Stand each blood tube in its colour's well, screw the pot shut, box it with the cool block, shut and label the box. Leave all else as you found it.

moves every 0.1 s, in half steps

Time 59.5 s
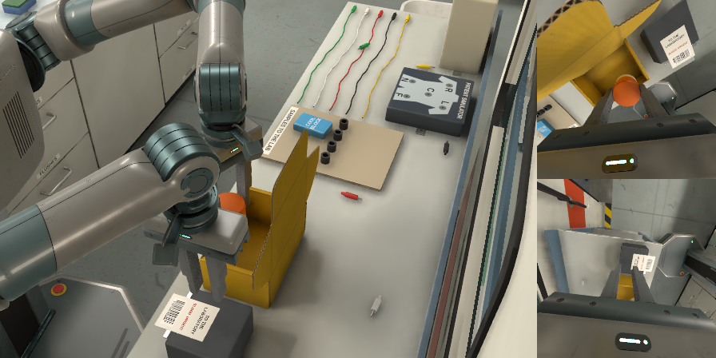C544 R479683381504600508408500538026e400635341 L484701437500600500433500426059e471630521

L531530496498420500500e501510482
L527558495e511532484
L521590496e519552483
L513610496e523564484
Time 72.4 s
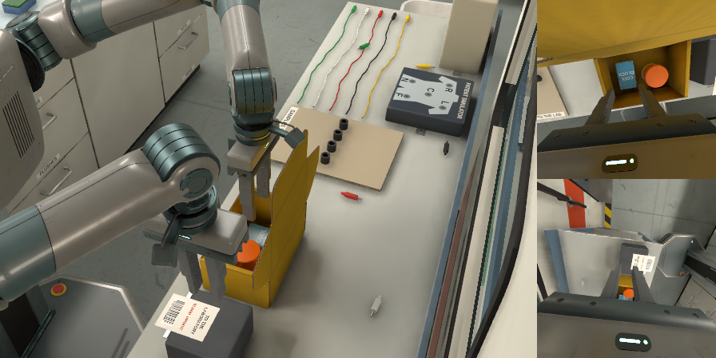C544 R478683381504600508408500539026e400635341 L495714456501600497457498410053e475634540

L490388575474566489492
L490392586470576486500
L498400583468580486495
L516410576466582485500
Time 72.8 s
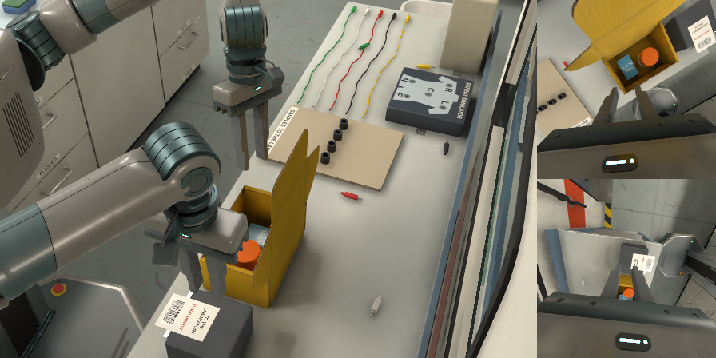C544 R479683381504600508408500538026e400635341 L494696468504598480425490434040e471633565

R506500511 L539426564466584485500e485550603
R521502528 L566444551466584485500e495558570
R539504552 L584458540466584485500
R555506576500498500500 L597468535466584485500
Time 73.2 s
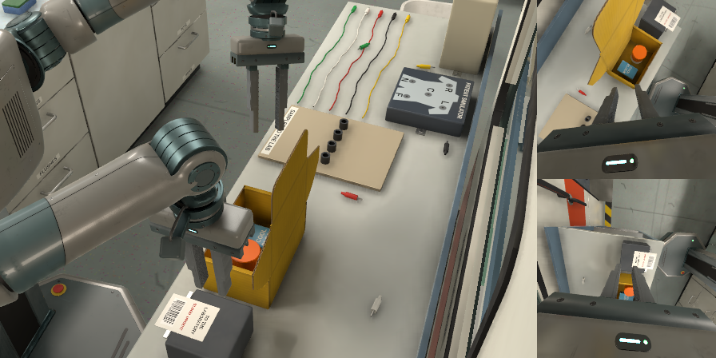C544 R481684385504600508408500539026e404634344 L503685478497592461403488478040e469641579

R564508590 L601476525466582485495
R569510597 L601486513468578484500
R564510590 L589500492472566487488
R555508576 L570514473480550488500e535530413
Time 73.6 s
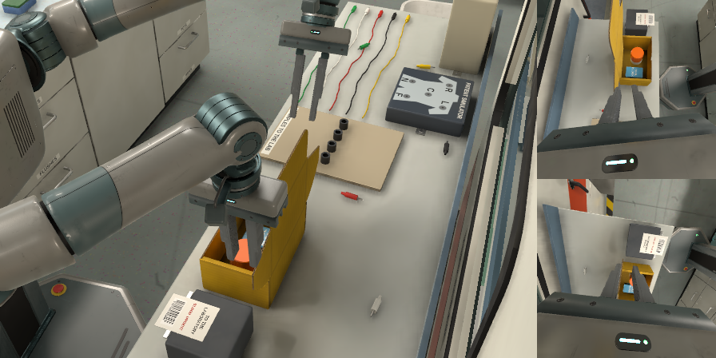C544 R493685399503600508407500538026e416634355 L520683481483584449403495524026e474651574

R537506552 L545520466487530491500
R519502528 L523514474
hold
hold
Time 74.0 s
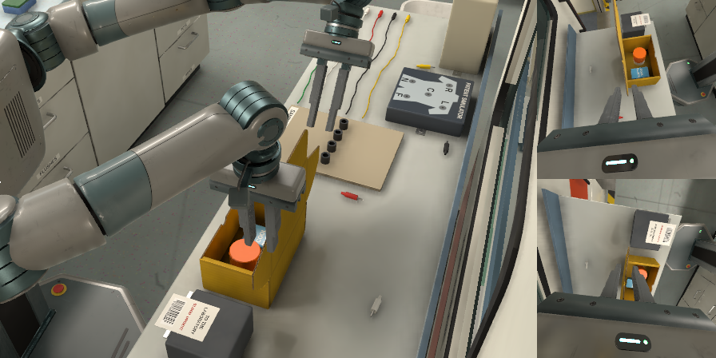C544 R498686406503600508407500538026e421634361 L526685476479582447407500537026e477654565

R498496502500498500500
L498498500500500500500
hold
hold
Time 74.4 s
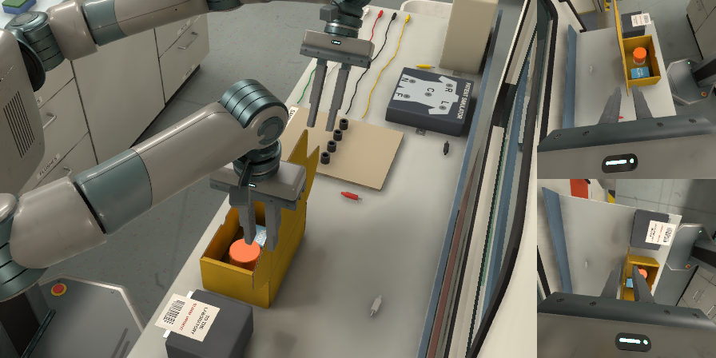C544 R498686406503600508407500537026e422634361 L526685476479582446407500537026e477654565

L496498499
hold
R496498499 L496498497
R495498495 L496498497
hold
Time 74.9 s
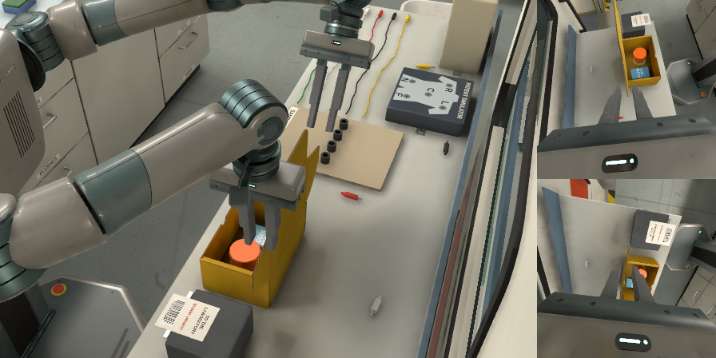C544 R498686406503600508407500537026e421634361 L526685476479582446407500537026e477654565

L496496497
hold
hold
hold
R493510505499502494500 L491512494500502500500
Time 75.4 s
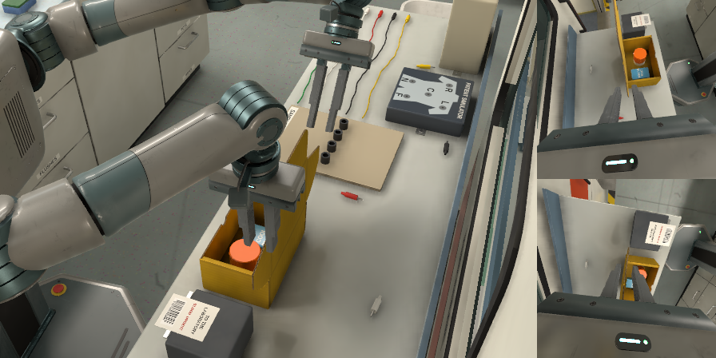C544 R498686406503600508407500537026e421634360 L526685476479582447407500537026e477653565

R490522508498502491500e490500488 L484526487
R490538510498502491500e493512484 L480544476
R495546507e502518490 L480552468
R499550506 L482554466
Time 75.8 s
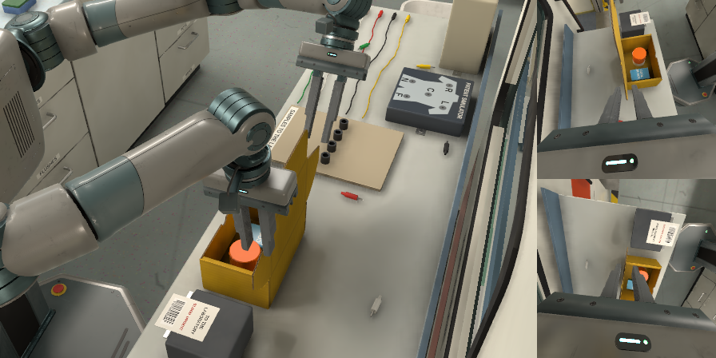C544 R497691407507600507408504538026e419635358 L523691473478582447407500538026e478657565

R502546502 L486546469
R500532502 L490532480
L492514490
hold
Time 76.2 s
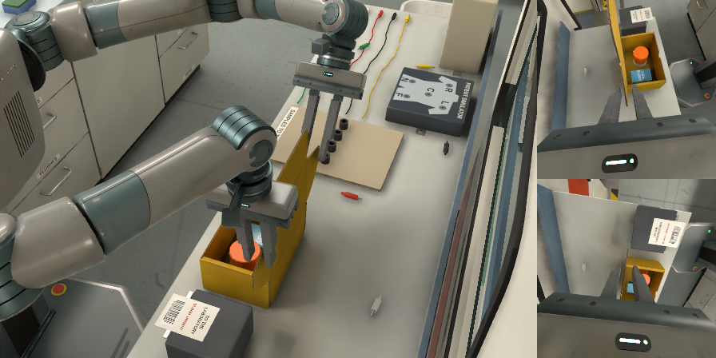C544 R497698407507600507408504538026e420638357 L522697469478582447407500538026e478660565

hold
hold
R500500500500500500496 L498498500500500498496
hold
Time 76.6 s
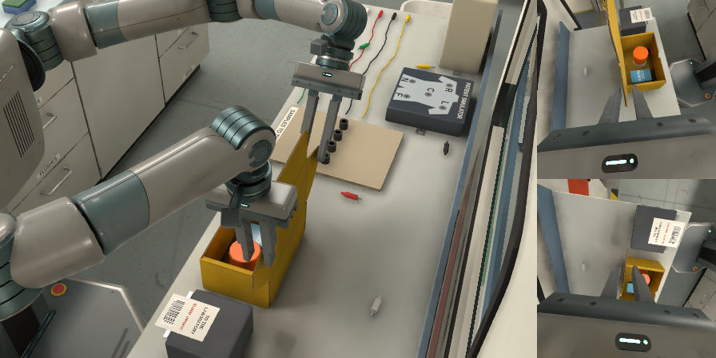C544 R497698407507600507408504538022e420638357 L522698469478582447407500538024e478660565

R498498500500500500496 L498498500500500500496
L498498502500500500496
R496498499500500500496 L498498502500500500496
L498498500500500500496
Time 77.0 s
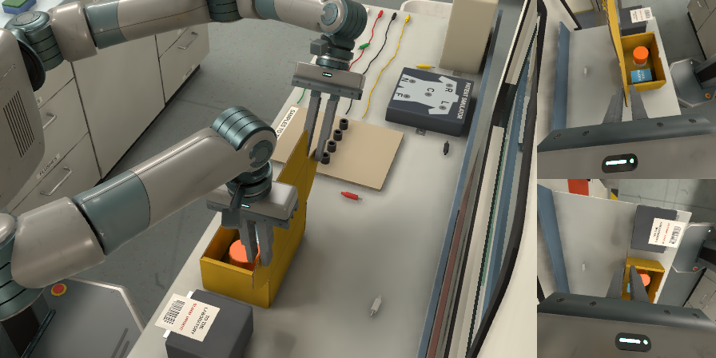C544 R497698407507600507408504538014e420638357 L522698469479582447407500538016e478660565

R498498502500500500496 L498498500500500500496
L498498500500500500496
R498498502500500498497
L496498501500500500497
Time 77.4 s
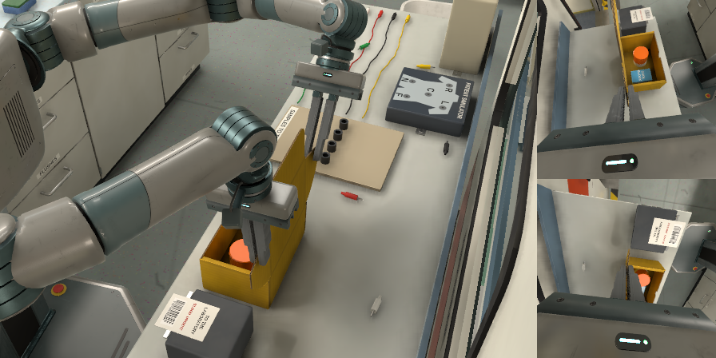C544 R497698407507600507408504538004e420638357 L522698469478582447407500538010e478660565

R496498499498500500497
L496498501500500500504
R498498500
L498498500
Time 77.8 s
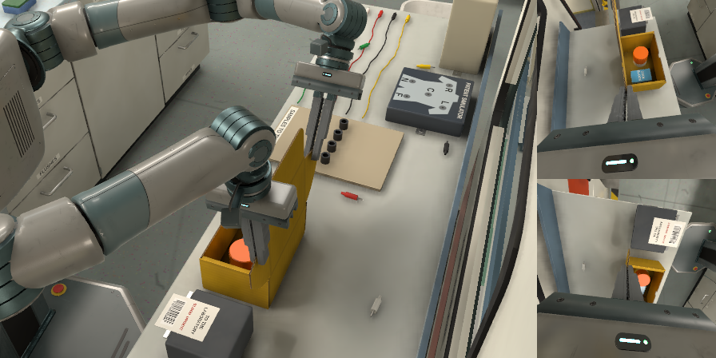C544 R497698407508599507408504538002e420638357 L522698469478582447407500538005e478660565

hold
R498498500500500500506
hold
hold
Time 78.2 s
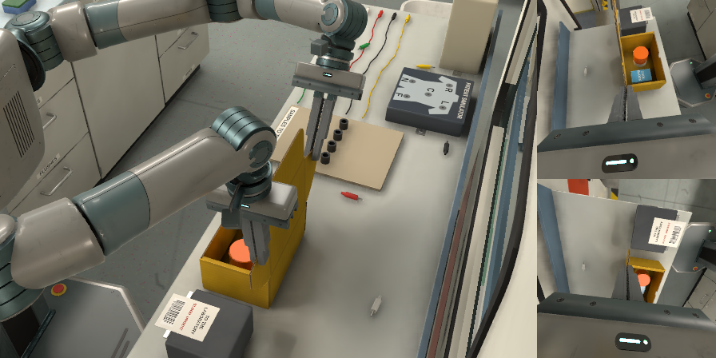C544 R497698407507599507408504538002e420638357 L522698469478582447407500538005e478660565

hold
hold
R493498503500514500500 L491498502500486500500
R489498504500528500500 L487498504500470500500
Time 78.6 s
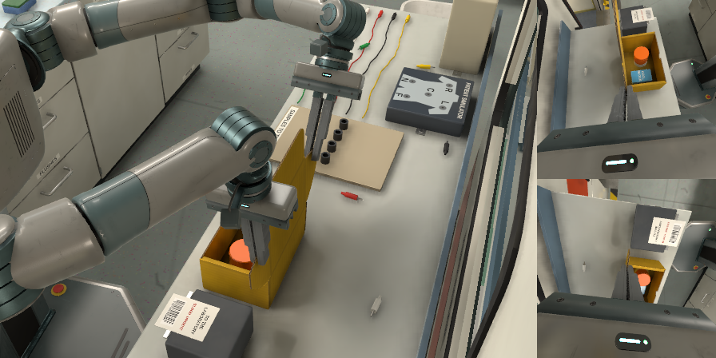C544 R497698407508599507409504541002e420638357 L522698468480582446406500534005e478660565

R484498507500544500500 L481498505500454500500e477490567
R484498509502552500500 L477498506500444500500
R484498511502560500500 L475498503500436500500
R483498513502566500500 L471498501498430500500
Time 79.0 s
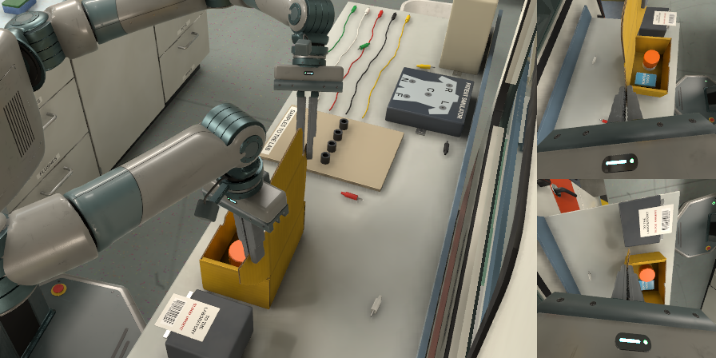C544 R495698409510599505425504566002e419636356 L519698469499582443400500503005e474658577

R483498515502572500500e498478512 L472498497498424500500
R484498519504576503500e501476516 L469496492498422500500
R486498522504578503500 L470496488498420502500
R490498522504578503500 L470496486498418502503
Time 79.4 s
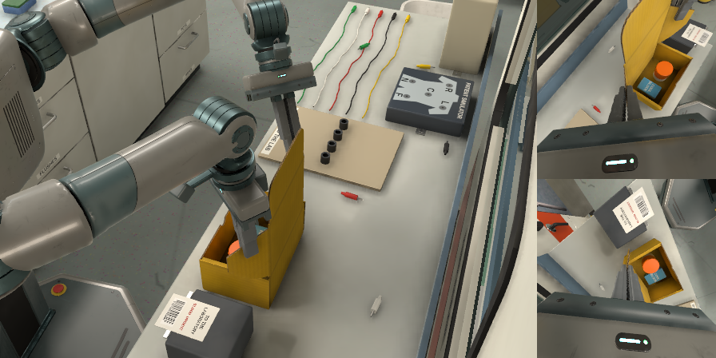C544 R493698412511599503459502591002e418632358 L514698468524582448409501459005e470651584

R491498525502578502500 L473496481498422502500e501444464
R493498525502576502500 L474496479498430500510e506446448
R495498526502574502500 L474496475500452500500e508458447
R498498522502572502500 L474498475500474500508
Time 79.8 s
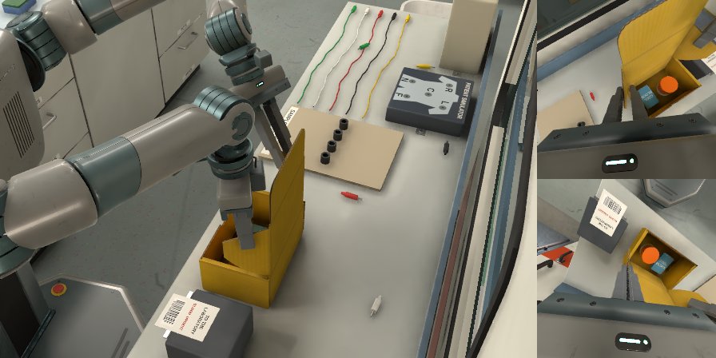C544 R492698416510599499501501600002e419628362 L510698465541582459429501430025e470642577

R502498523502568502500 L477498473
R504498521502564500500 L481498474500498502505
R505498519502556500500 L484498477
R503498517500548498500 L486500479
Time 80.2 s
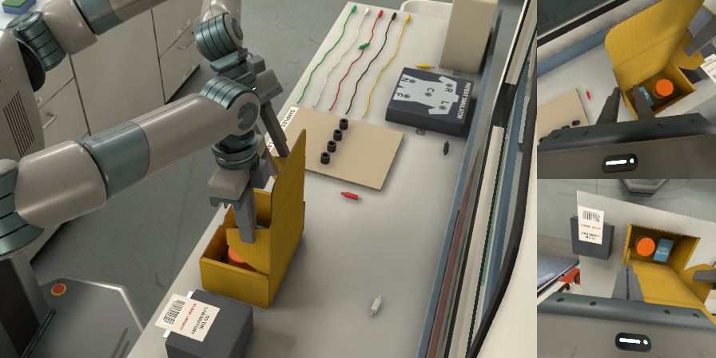C544 R493698419508600497536500593002e421625367 L507698461542582460431500428031e471640573

R495502513498532491500e499480514 L482502486
R487506514494516480500 L478506496
R477510512490504470500 L473510505
R471514511486500465500 L470514510
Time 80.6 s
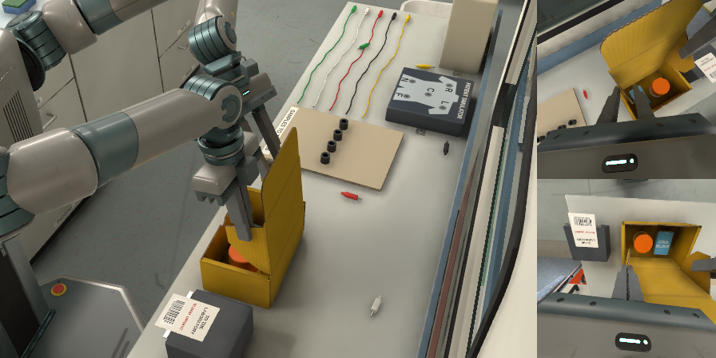C544 R491699421519598491546499589002e419621368 L504699460542582460431500428030e471639572

R469518512483498460500 L467518512
R469522512484500458500 L465522512
R471524513482498458500 L467524512
R471526513483498460500 L470526510
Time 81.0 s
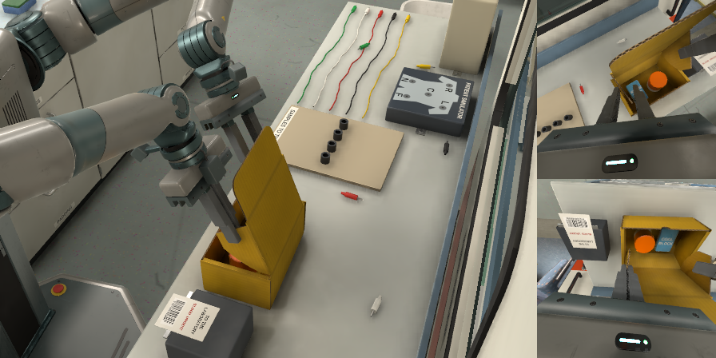C544 R487703422542589482546497589002e414616367 L499702463542582460431500428031e471641574

R475524512484498464500e505486525 L474524509
R480522510488498469500e511492527 L478522508
R486514508492498480500 L485514505
hold
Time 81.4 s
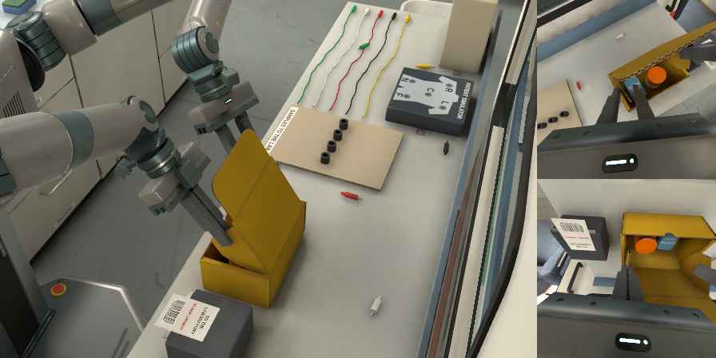C544 R484706424557579476544495589002e415613371 L496706464542582460430500428031e471643575

hold
R498500502
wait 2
L487476514e489484514
L479454535
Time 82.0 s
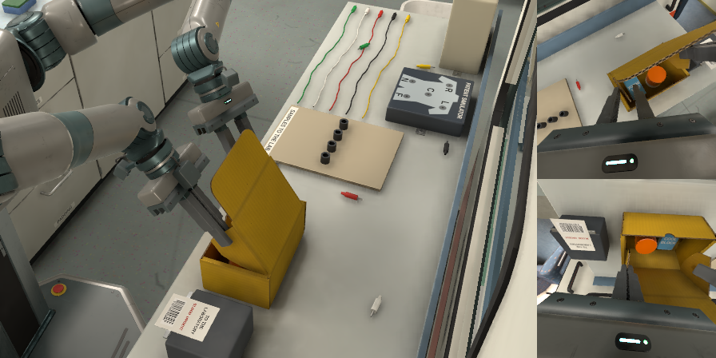C544 R484706424557578476544495589002e415613371 L496705464541582460430500428030e471642576

L481432566
L496424587498500498500
L526424588496502489500
L558422570491506474500
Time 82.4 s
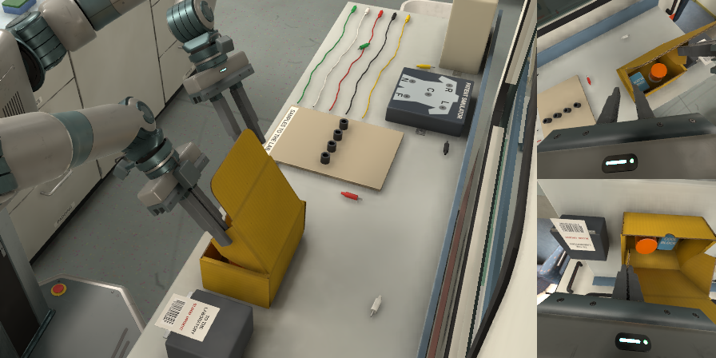C544 R483706424557579476544495590002e415613371 L495694476543581459430501428030e464639588

L584412530485512452500e467518565
L601400493478518433500e481528547
L606388467474522422500
L608382457473524418500
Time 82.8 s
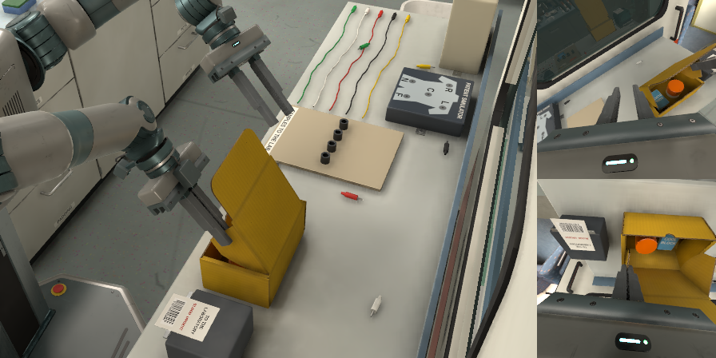C544 R483706424557579476544495590002e415613371 L511679478561559447427516434030e459643598

L604378455471526415500
L600378454472526413500
L585390459472526413500
L566408464471526417500e525622495
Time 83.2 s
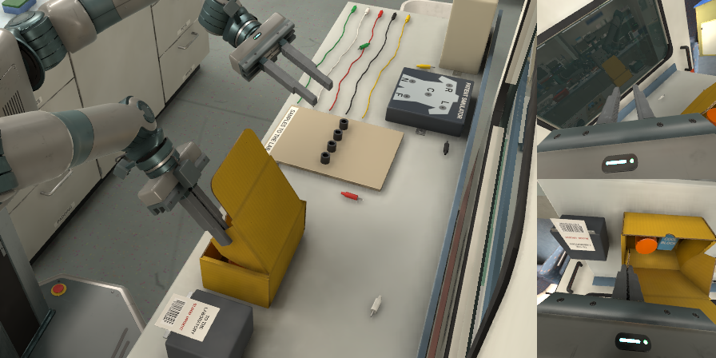C544 R483706424557579476544495590002e415613371 L528659471570518431431540440030e462655600

L527452477477540439500e506602513
L486498487488556465500e489568526
L447538498497572485503
L419564507503582494500
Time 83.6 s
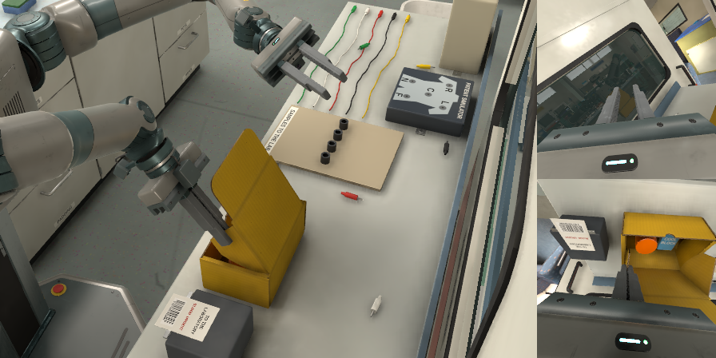C544 R483706424557579476544495590002e415613371 L529656468550495414428553455033e461667603

L402580514505586497500e486516520
L392590520504590499500e500518502
L386598523506592499503
L384598523508594501500
